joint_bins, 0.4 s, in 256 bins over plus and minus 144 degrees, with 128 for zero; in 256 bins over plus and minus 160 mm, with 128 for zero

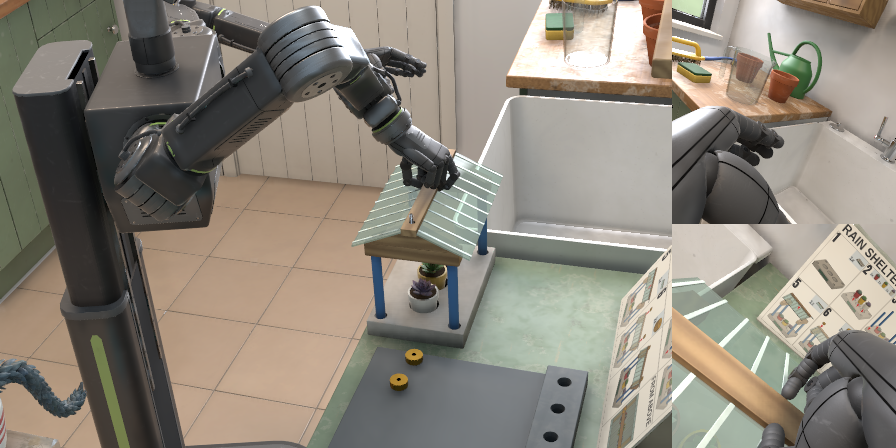R joints 134 17 -128 122 80 -65 121, 461 -54 213, 0 3 -100, 95 -33 -1, 13, tips 15 21 91, 15 56 92, 5 38 53, -9 35 47, -18 35 43. L joints 94 112 -114 131 -9 -19 158, 447 396 206, 70 -58 -43, -68 -73 -12, 81, tips 13 10 103, 18 -89 104, 3 -90 105, -11 -90 102, -24 -88 86. Torso joints 718. Base. Camera 385 -1449 1043, -5 84 -53, 100 0 -8

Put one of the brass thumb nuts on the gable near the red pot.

132 130 131 127 134 126 122 75 127 123 127 127 134 127 128 128 133 128 128 132 128 127 131 128 128 128 128 128 128 128 255 128 128 128 128 128 128 128 128 128 128 128 128 128 128 128 128 128 128 128
